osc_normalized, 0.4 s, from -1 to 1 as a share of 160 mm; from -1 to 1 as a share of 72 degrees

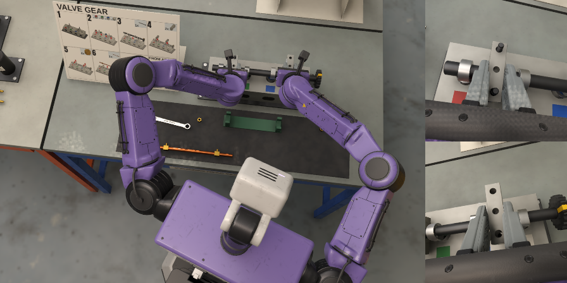R 653 77 190, 69 25 -68, 34 -94 0, 22. L 591 250 147, 69 24 -68, 34 -94 1, 22. Base. Camera -54 6 1448, 28 14 -95, 45 -89 0

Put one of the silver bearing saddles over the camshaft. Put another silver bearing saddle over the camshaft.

[0.000, 0.000, 0.000, 0.000, 0.000, 0.000, 1.00, 0.002, -0.031, -0.007, 0.005, -0.002, 0.011, 1.00, -0.001, 0.000, 0.001]
